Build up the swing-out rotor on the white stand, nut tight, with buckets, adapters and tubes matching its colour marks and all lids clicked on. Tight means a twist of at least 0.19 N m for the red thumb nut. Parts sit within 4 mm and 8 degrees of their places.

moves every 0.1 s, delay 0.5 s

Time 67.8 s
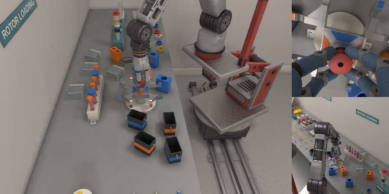C543 R497665449500600501481499598012t519487645i518514645m482512646r482489645e551541497

Ri500500499m500500499r500499500
Rt500497500i500502500m500502500r500497500
Rt499496500i500504500m500504500r500496500
hold
R500500500500497500500t500499500i500502500
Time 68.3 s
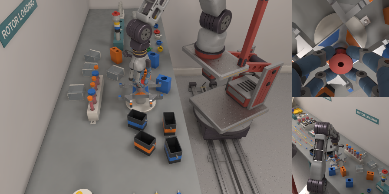C543 R497665448500600500558500582016t519485646i518517646m482514646r482488646e551541497

R500501500500484500500m500503500r500496500
R500501500500469500500t500499500
R500500500500455500500m500502501
R500500500500445500500t500498501i500500501m500502501r500498501
R500500500499441500500
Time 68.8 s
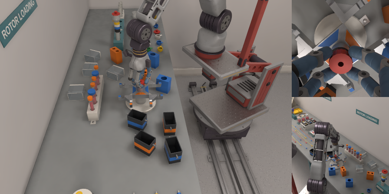C543 R497665449500600500558500581023t518481646i518520646m482517646r482484646e551541497

R500500500499441500500
R500500500500441500500
R500500500500441500500
R500500500500441500500
R499500500500441500500
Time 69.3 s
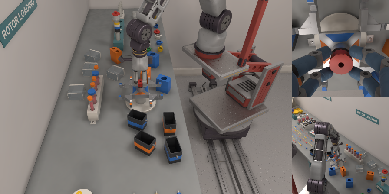C543 R497665448500600500487500599026t519479646i518521646m482521647r482480646e551541497

R500500500500441500500
R500500500499441499500
R500500500499441499500
R499500500500441500500
R500499500500441501500
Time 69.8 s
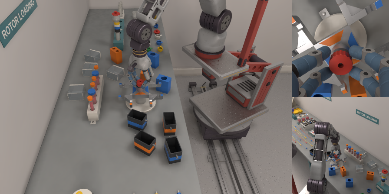C543 R497665449500600500406500534026t519479647i518521647m482521647r482479647e551541497

R500500500500441500500
R500500500500441500500
R500500500500441500500
R500500500500441500500
R500500500500441500500
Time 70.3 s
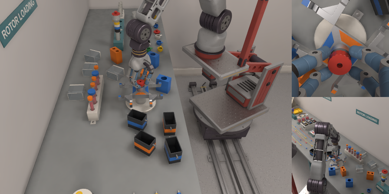C543 R497665448500600500427500431026t519479647i518521647m482521647r482479647e551541497

R500500500500441500500
R500500500500441500500
R500500500500441500500
R500500500500441500500
R500500500500441500500
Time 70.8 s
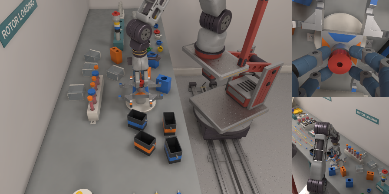C543 R497665449500600501528501404026t519479647i518521647m482521647r482479647e551541497

R500500500500442500500t500502500i500498500m500498500r500502500
R500500500500449500500t500506500i500494500m500494500r500506500
R500500500500460500500
R500500500500477500500t500506500i500494500m500494500r500506500
R500500500500492500500t500502499i500496498m500497498r500503498
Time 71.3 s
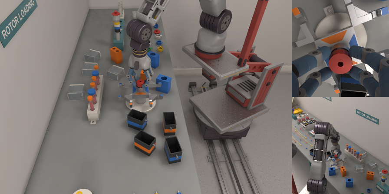C543 R497665449500600500598501482026t519479647i518521647m482521647r482479647e551541497

Rt500505497i500489495m500492496r500509496
Rt500509496i500484493m500487494r500513494
hold
hold
R499499499500516500500
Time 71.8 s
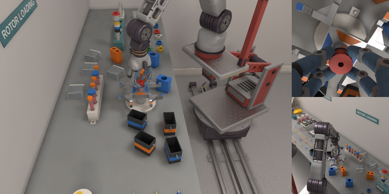C543 R497665449499600500587500550016t519485647i518517648m482515647r482485647e551541497

R499499499500533500500
R499499500500546500500i500484493m500488495
R499499500500555501500t499509496i500482493m500486494r500513495
R500499499500559501500t499510495i500480491m500484493r500515493
R500499499500560500500t499511495i500480491m500483493r500516493
R499499499499560500500
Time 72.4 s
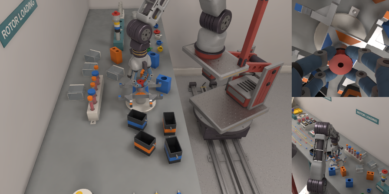C543 R497665449500600501591500542012t519487646i518515646m482513645r482488645e551541497

R499499500500560501500m500485493
R499499499500560501500
R499499499500559500500
R500499499499559500500
R500499500500557501500
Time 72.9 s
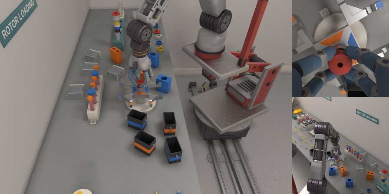C543 R497665449500600501585501448011t519487645i518514646m482512645r482488645e551541497

R500500500500478500500t500514494i500483493r500514494
Ri500482492m500491496r500510495
Rt500513494i500480491m500489494r500515492
Rt498511495i500477489m500492496
hold
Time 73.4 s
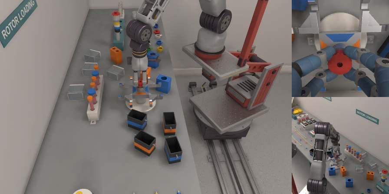C543 R497665449500600501493501400011t519485646i518513646m482511645r482489645e551541497

R502500500501503500500
R502500500501509500500
R502500500500510500500
Ri501479491m501493496r501513494
hold
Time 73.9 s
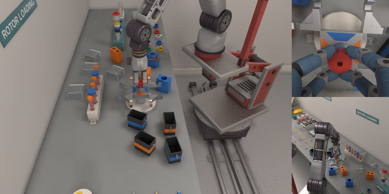C543 R496665449500600501512501401013t521487645i518515646m482504643r482492644e551541497

hold
R502500500500506500500t498513495i501480491m501492496r501511494
R502500500500512500500
R502500500500510500500
Ri501480491m501491495r501509495
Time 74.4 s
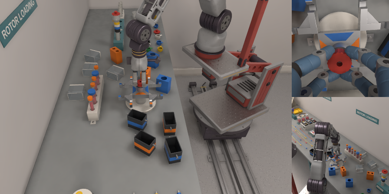C543 R496665449500600501500501400013t520485646i518514646m482505643r482493644e551541497

hold
hold
R500500500500500500500t499514494i501480491m501491496r501509496
Ri501480491m501491496r501509496
Ri501480491m501491496r501509496
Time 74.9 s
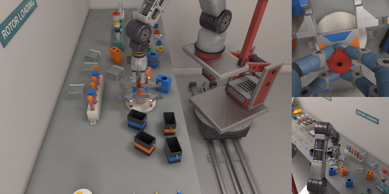C543 R496665449500600501489501401014t519484646i518514646m482506643r482494643e551541497

Ri501480491m501491496r501509496
Rt499509496i501488495m501495497r501505497
Rt500501499i500498499m500499499r500501499
Rt500499500i500501500m500501500r500499500
hold
Ri500501500m500501500r500499500
Rt500499500i500501500m500501500r500498500
Rt500496500i500504500m500504500r500495500
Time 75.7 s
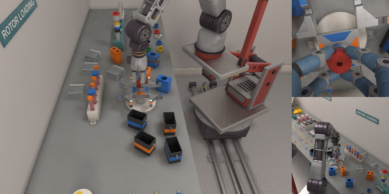C543 R496665449500600501490501401015t519483646i518515646m482506643r482494644e551541497

Rt499494500i500507500m500512502r500487502
Rt499494500i500507501m500516503r500483503
Rt499498500i500504501m500511503r500483503
R501496500t500499500i500503500m500506501r500490501
R501486499500501500500t500496500i500505500m500506500r500494500
R501477492500503500500t500493500i500508500m500508500r500495500
R499474477500506500500t500490500i500510500m500511500r500492500
R498478462500510500500t500489500i500511500m500511500r500490500
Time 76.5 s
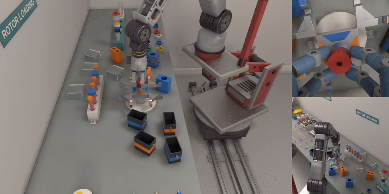C543 R496666449500600501489501401030t519476646i518522646m482517645r482483645e551541497

R497486450500513500500m500509500r500491500
R496496445500514500500i500505500
R496506447500513500500
R497515454499512500500r500499500
R498524466499509500500
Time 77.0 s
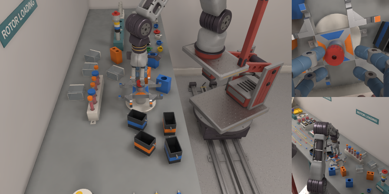C543 R496657444500600501484501401046t519469647i518531647m482530646r482470646e553539497

R499529479499505500500
R499527490
R500520497500501500500
R500510500
hold
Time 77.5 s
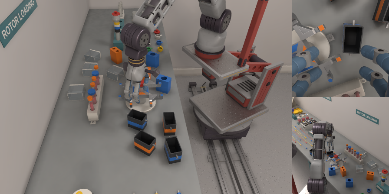C543 R495657417500600501461501408061t519461646i518538647m482538646r482461646e549550482

hold
R499507501
R499514501499499501500t500502500i500498500m500498500r500502500
R499520500t500505500i500495500m500495500r500505500
R499521500t500505500
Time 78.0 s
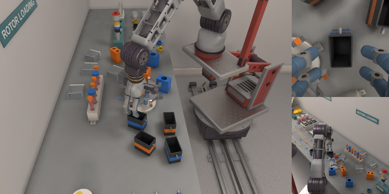C543 R494668411500600501456501410062t519461646i518539647m482538646r482461646e546558475

R499521500t500503500i500496500m500496500r500504500
R500516500t500508499i500488498m500488498r500512498
R500509500t500502500i500497500m500498500r500502500
Rt500499501i500502501m500503501r500498501
Rt500497500i500504501r500497501
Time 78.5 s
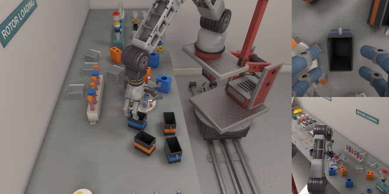C543 R494673411499600500457500410058t519463647i518537647m482537646r482463646e545559474

R500501500t500506499i500491499m500492499r500508499
Rt500514497i500481495m500481496r500519496
Rt500501500i500499500m500499500r500501500
Rt500504499i500492498m500493498r500508498
Rt500511498i500483496m500484496r500517496
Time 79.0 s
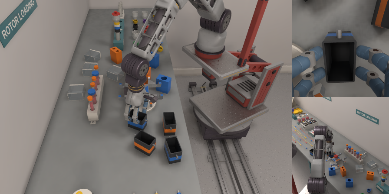C543 R494680411499600500457500410048t519468647i518531647m482532646r482468646e543563472

Rt500517495i500475492m500476492r500525492
Rm500477493
Rr500523493
Rm500477493
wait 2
R500490500
R500478500
R500465500
R500457501
R500452502500502500500
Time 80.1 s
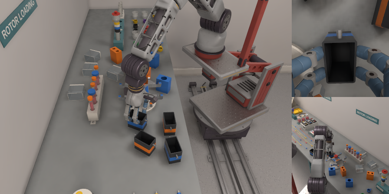C543 R494681411499600500457500410042t519471646i518529646m482529646r482471646e543563472

R498453505500505500500
R493458515500513499500
R487463527500522499500
R481474538500532500500
R479486546501539500500
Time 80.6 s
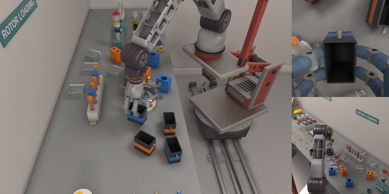C543 R494667412499600500457500410042t519471646i518529646m482529646r482471646e546557476

R477497549501541500500
R478503547500540500500
R480510541500536500500
R484516534501529500500
R490521520501517500500
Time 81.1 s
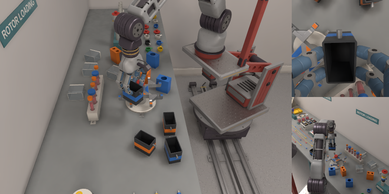C543 R489646422499600499430499428042t519471646i518529646m482529646r482471646e549547487

R496520508500507501500
R499512502500502501500
hold
hold
hold
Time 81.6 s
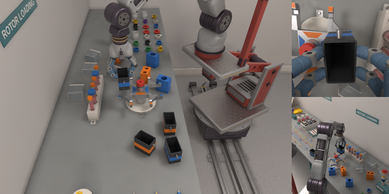C543 R477650446500600500401500489042t519471646i518529646m482529646r482471646e545544498

R500506499
R500513499
R500520500500501499500
R500523500
R500525500500500500500
